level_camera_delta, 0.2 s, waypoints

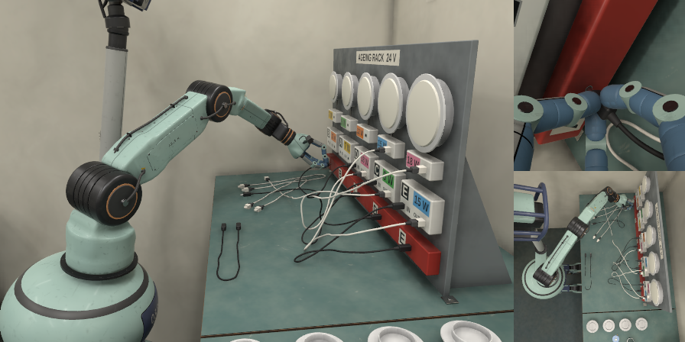R 228 386 1362, 79 62 0, -62 79 1, 5, tips 0 -7 142, 11 3 144, -12 3 144. Base. Camera 1252, -1 29 96, 100 4 0

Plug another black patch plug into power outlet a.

R508503499500500500508t500515491i472487479m528488479 B500500500
